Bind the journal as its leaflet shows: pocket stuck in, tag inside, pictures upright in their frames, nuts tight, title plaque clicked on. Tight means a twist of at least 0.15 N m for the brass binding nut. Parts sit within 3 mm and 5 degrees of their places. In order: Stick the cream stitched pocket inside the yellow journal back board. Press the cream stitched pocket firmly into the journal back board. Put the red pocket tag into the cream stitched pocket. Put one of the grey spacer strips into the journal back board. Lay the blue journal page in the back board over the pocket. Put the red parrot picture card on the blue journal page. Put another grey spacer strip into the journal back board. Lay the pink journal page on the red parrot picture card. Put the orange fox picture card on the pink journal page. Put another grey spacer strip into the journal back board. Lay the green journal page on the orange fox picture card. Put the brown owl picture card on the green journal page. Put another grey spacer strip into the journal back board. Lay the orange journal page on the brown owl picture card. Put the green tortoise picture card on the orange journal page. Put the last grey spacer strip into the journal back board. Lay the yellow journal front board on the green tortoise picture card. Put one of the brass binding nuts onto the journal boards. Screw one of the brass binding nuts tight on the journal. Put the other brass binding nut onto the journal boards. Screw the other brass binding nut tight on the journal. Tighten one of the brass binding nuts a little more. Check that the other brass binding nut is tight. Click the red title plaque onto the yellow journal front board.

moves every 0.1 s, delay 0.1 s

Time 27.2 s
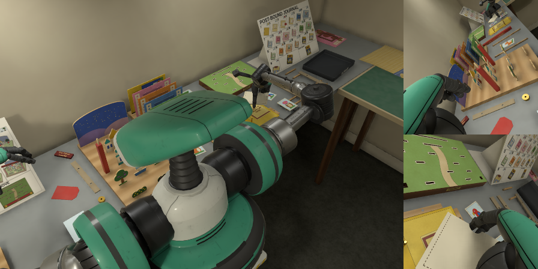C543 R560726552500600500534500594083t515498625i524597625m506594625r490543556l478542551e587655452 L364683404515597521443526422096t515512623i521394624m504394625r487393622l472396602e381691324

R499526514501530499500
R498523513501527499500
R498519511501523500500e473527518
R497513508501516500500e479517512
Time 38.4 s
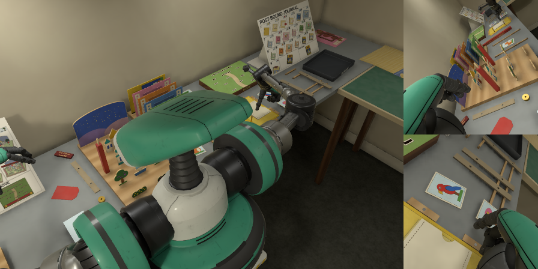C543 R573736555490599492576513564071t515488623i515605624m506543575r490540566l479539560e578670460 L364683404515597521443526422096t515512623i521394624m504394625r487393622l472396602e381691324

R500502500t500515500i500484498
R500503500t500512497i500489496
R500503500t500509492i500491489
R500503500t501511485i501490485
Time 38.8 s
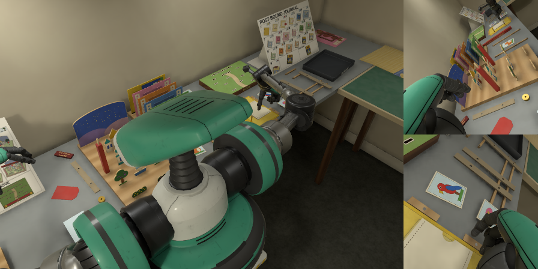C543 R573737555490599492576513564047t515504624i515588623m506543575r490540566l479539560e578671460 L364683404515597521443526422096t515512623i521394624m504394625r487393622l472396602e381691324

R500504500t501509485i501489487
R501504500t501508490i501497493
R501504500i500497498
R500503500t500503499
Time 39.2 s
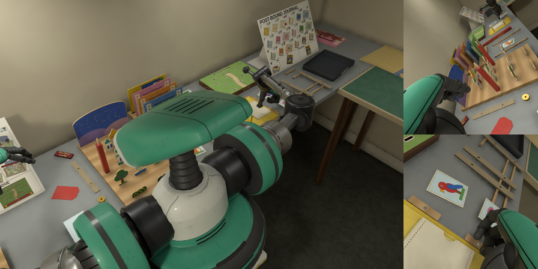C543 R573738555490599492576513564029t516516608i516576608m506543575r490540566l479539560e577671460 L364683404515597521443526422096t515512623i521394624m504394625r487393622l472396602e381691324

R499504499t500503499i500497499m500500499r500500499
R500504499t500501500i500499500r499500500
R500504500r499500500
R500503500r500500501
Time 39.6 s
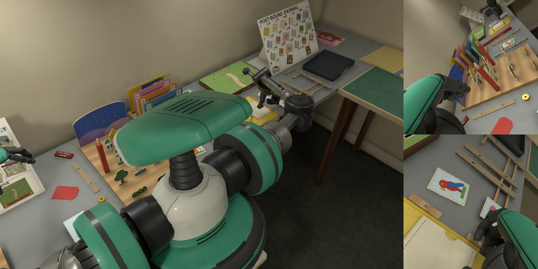C543 R573740555490599492576513564024t516520606i516574607m506544574r490540566l479539560e577672460 L364683404515597521443526422096t515512623i521394624m504394625r487393622l472396602e381691324

R500504500m500500501r501500500
R500504500
R500504500
R500503500
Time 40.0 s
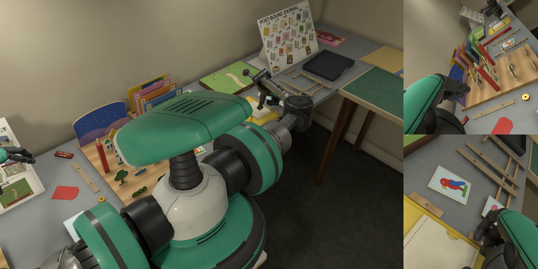C543 R573741555490599492576513564024t516519607i516574607m506543574r490540566l479539560e577673460 L364683404515597521443526422096t515512623i521394624m504394625r487393622l472396602e381691324

R501504500
R500504500
R500504499
R500503499
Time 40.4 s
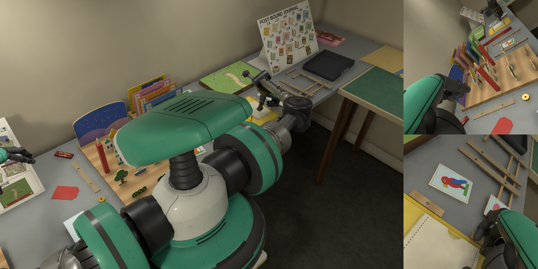C543 R573743555490599492576513564025t516519607i516574607m506543575r490540566l479539560e576673461 L364683404515597521443526422096t515512623i521394624m504394625r487393622l472396602e381691324

R500503500
hold
hold
hold
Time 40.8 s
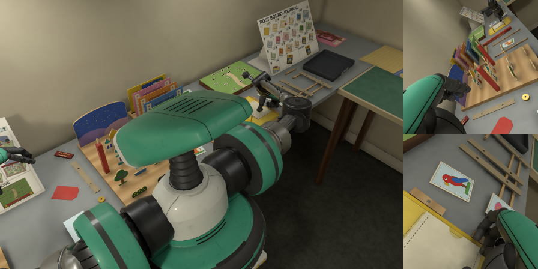C543 R573745555490599492576513564025t516519607i516574607m506543575r490540566l479539560e576674461 L364683404515597521443526422096t515512623i521394624m504394625r487393622l472396602e381691324

R500501500501500499500
R500502500501500498500
R500504500501500498500
R500504500501500498500
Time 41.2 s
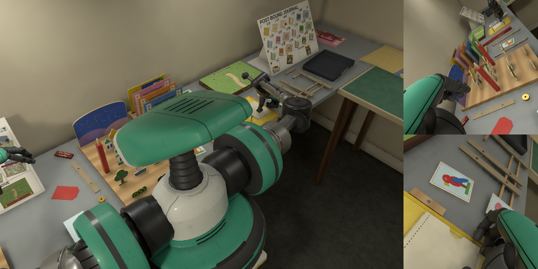C543 R573745555492599493576511564025t516519607i516574607m506543575r490540566l479539560e576674461 L364683404515597521443526422096t515512623i521394624m504394625r487393622l472396602e381691324

R501503500501500499500
R500502500
hold
hold
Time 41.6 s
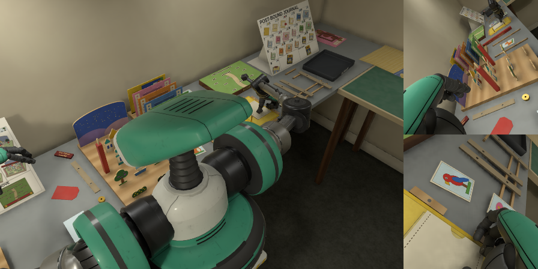C543 R573746555493600494576509564025t516519607i516574607m506543575r490540566l479539560e576674461 L364683404515597521443526422096t515512623i521394624m504394625r487393622l472396602e381691324

hold
R501500500
R501501500
hold
R500501499
hold
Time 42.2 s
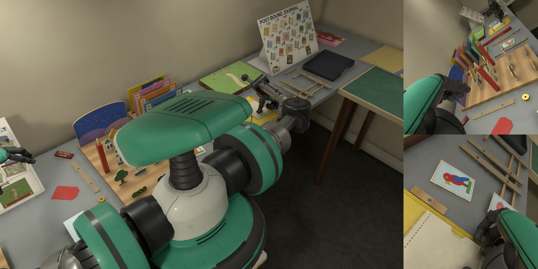C543 R573747555493600494576509564024t516519607i516574607m506543575r490540566l479539560e576675461 L364683404515597521443526422096t515512623i521394624m504394625r487393622l472396602e381691324

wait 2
R499501500
R498501499
hold
R498501498i500501501
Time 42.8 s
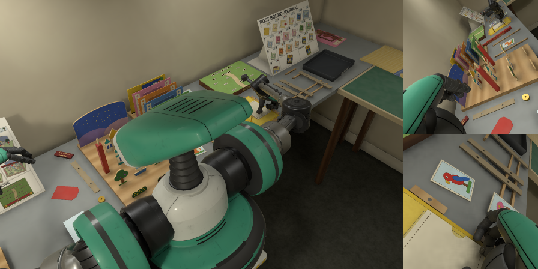C543 R573747555493600494576509564024t516519607i516574607m506543575r490540566l479539560e576675461 L364683404515597521443526422096t515512623i521394624m504394625r487393622l472396602e381691324

R498501498
R498501498
hold
hold
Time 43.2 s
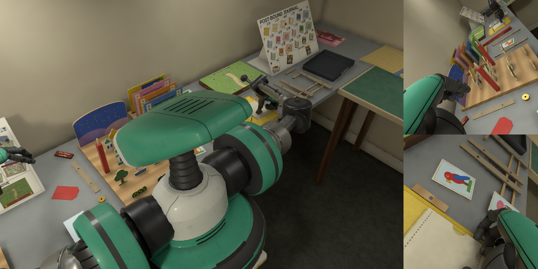C543 R573747554493600495576509564025t516519607i516575607m506543575r490540566l479539560e576674460 L364683404515597521443526422096t515512623i521394624m504394625r487393622l472396602e381691324

Ri500499501
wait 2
R499501499
R498501499
R498501498
R498501498
Ri500498500
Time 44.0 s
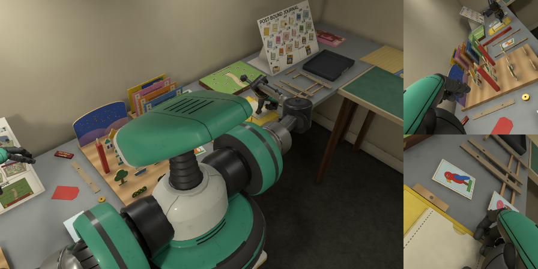C543 R572747554493600495576509564025t516519607i516576608m506543575r490540566l479539560e577674460 L364683404515597521443526422096t515512623i521394624m504394625r487393622l472396602e381691324

hold
Ri500497500
Ri500496500
hold
R498501499
R498500499i500496500
R498499499
R498498499i500495499
hold
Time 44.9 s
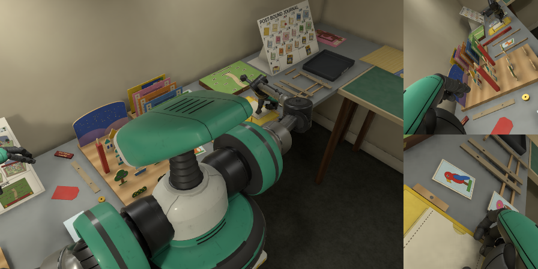C543 R572746554493600494576509564026t516519607i516576608m506543575r490540566l479539560e577674460 L364683404515597521443526422096t515512623i521394624m504394625r487393622l472396602e381691324

R499498499
R500497499i500497499
Ri500499500
Ri499500500
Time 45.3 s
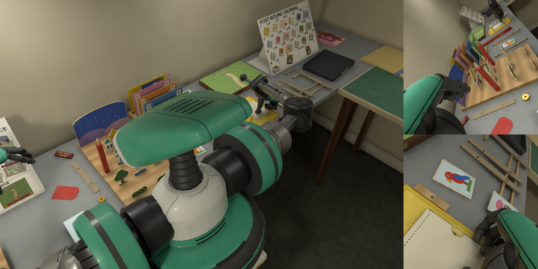C543 R572746554493600494576509564023t516519607i517571607m506543575r490540566l479539560e577673460 L364683404515597521443526422096t515512623i521394624m504394625r487393622l472396602e381691324

Ri499501500
Ri499502500
Ri499502500
Ri499502500
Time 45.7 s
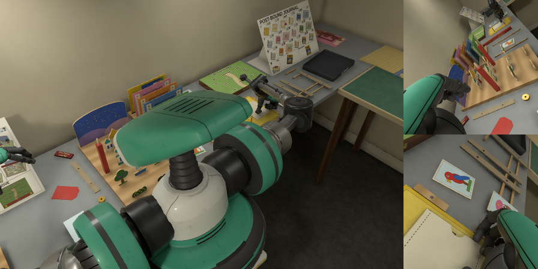C543 R572746554493600494576509564023t516519607i517572607m506543575r490540566l479539560e577673460 L364683404515597521443526422096t515512623i521394624m504394625r487393622l472396602e381691324

Ri499502500
hold
Ri499501500
hold
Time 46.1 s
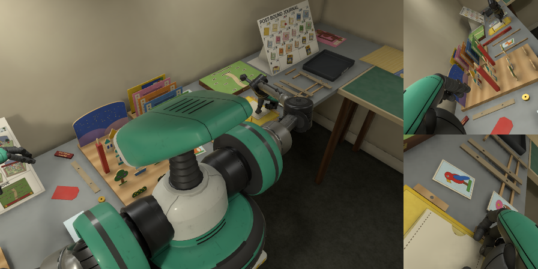C543 R572746554493600494576509564025t516519607i516575607m506543575r490540566l479539560e577673460 L364683404515597521443526422096t515512623i521394624m504394625r487393622l472396602e381691324

hold
R500500501
hold
R500499502
R500499502
hold
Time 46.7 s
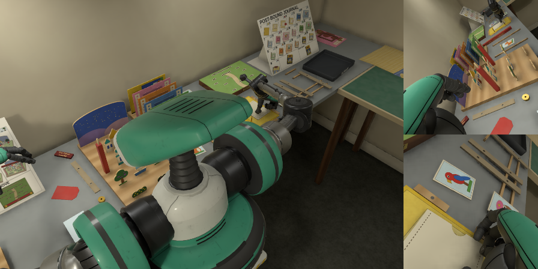C543 R572746554493600494576509564025t516519607i516575607m506543575r490540566l479539560e577674460 L364683404515597521443526422096t515512623i521394624m504394625r487393622l472396602e381691324

R500500501
hold
hold
hold
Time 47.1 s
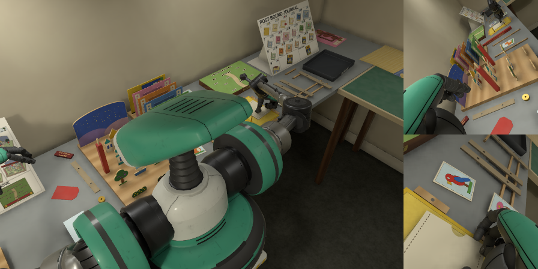C543 R572746555493600494576509564025t516519607i516575608m506543575r490540566l479539560e576674461 L364683404515597521443526422096t515512623i521394624m504394625r487393622l472396602e381691324

R500501500
hold
R500502500
R500502499
R500502499502500498500
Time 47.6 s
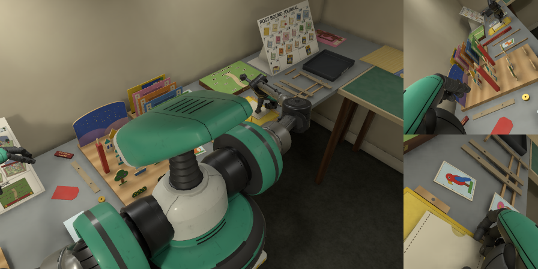C543 R572746555493600494576509564025t516519607i516575608m506543575r490540566l479539560e576674461 L364683404515597521443526422096t515512623i521394624m504394625r487393622l472396602e381691324

R500501500503500497500
R500501500504500496500i500499500
R499501499504500496500
R499501499504500496500
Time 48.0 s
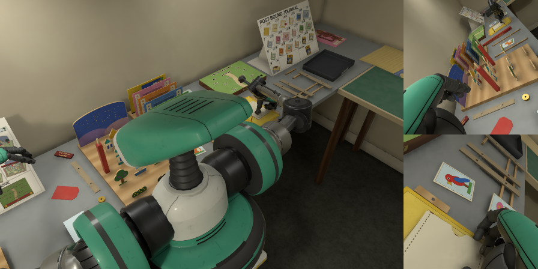C543 R572747555496600498577504564025t516519607i516575607m506543575r490540566l479539560e577674460 L364683404515597521443526422096t515512623i521394624m504394625r487393622l472396602e381691324

R500502500503500496500
hold
Ri500499499
hold
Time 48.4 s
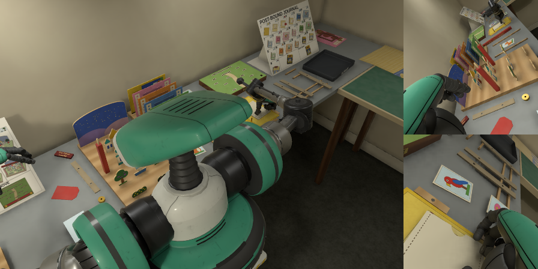C543 R572747555501600502577498564024t516520606i516575609m506543575r490540566l479539560e577674460 L364683403515597521443526422096t515512623i521394624m504394625r487393622l472396602e381691324

Rt501499501i500498498
hold
R501502500500500500500
R501502500499500501500t501498501
R501503500498500501500i500498498
Ri500498498
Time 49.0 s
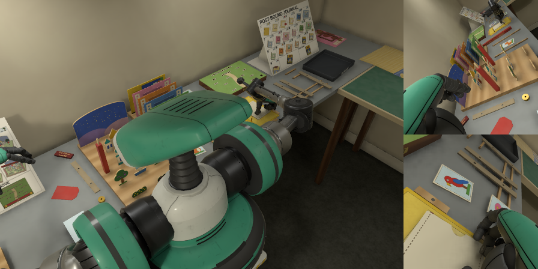C543 R572747555499600501577500564024t516520606i516575608m506543575r490540566l479539560e577674460 L364683404515597521443526422096t515512623i521394624m504394625r487393622l472396602e381691324

R500502500499500501500t501499501
R500502500498500502500
R501501501497500503500
R501500501496500504500
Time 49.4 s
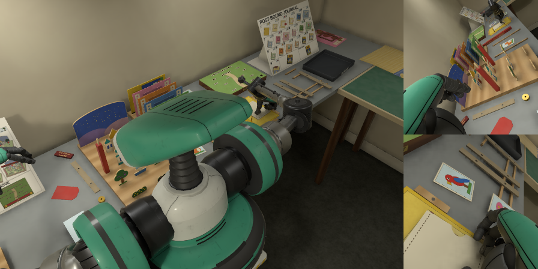C543 R572747555497600498576504564025t517519606i516575607m506543575r490540566l479539560e577674460 L364683404515597521443526422096t515512623i521394624m504394625r487393622l472396602e381691324

R501500501497500504500
R502500502
R503499503
R504499503t500501500i500501501
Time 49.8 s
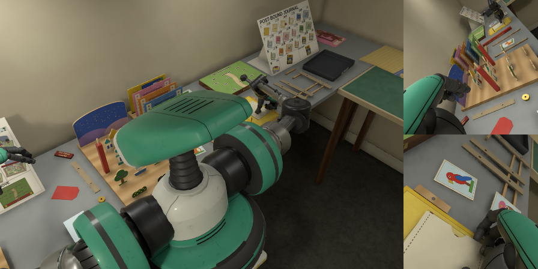C543 R572747555492600494576510564025t517518607i517573606m506543575r490540566l479539560e576675461 L364683404515597521443526422096t515512623i521394624m504394625r487393622l472396602e381691324

R503497502t499501499
R502492501
R501485501
R501480501
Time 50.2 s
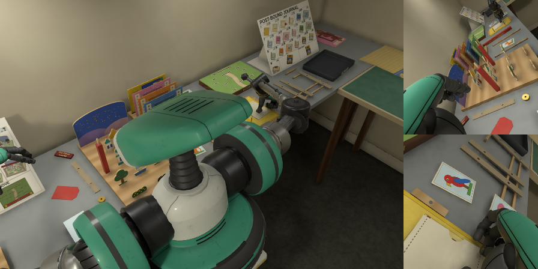C543 R573746556492600494576510564024t517519606i517574607m506543575r490540566l479539560e575675461 L364683404515597521443526422096t515512623i521394624m504394625r487393622l472396602e381691324

R501479500
R501483500
R501488500
hold
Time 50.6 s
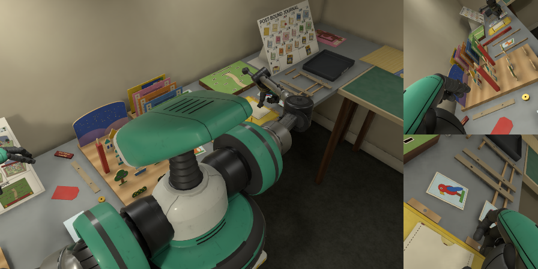C543 R574738556492600494576509564024t516519606i517574607m506543575r490540566l479539560e577672460 L364683404515597521443526422096t515512623i521394624m504394625r487393622l472396602e381691324

hold
hold
R499503493501500498500
R499506484503500496500
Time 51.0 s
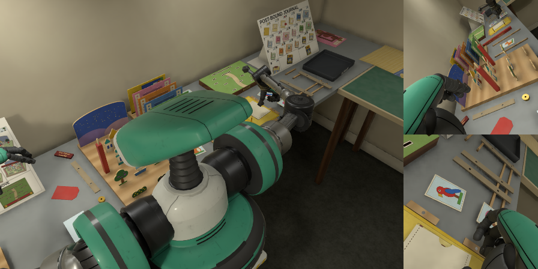C543 R574737556492600494576510564024t516519606i517574607m506543575r490540566l479539560e577672460 L364683404515597521443526422096t515512623i521394624m504394625r487393622l472396602e381691324

R500509476505500494500
R499510473505500494500
R499513474504500495500
R499514479503500497500
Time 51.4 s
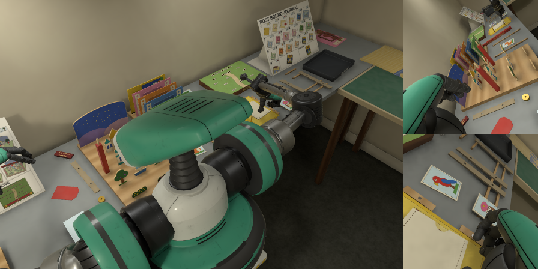C543 R574740550499600499576502564024t516519606i517574607m506543575r490540566l479539560e583664456 L364683404515597521443526422096t515512623i521394624m504394625r487393622l472396602e381691324

R499514488
R499512495500500499500
R498509499
R499506501
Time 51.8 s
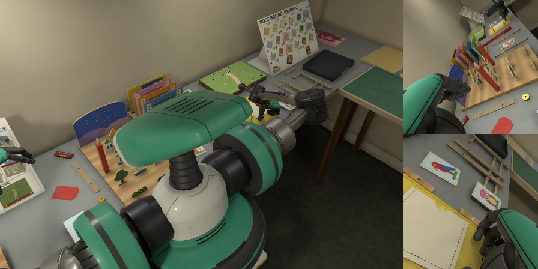C543 R573746543503600503576496564024t516519606i517574607m506543575r490540566l479539560e585662455 L364683404515597521443526422096t515512623i521394624m504394625r487393622l472396602e381691324

R498502502
R497500503
R497499504
R498500503
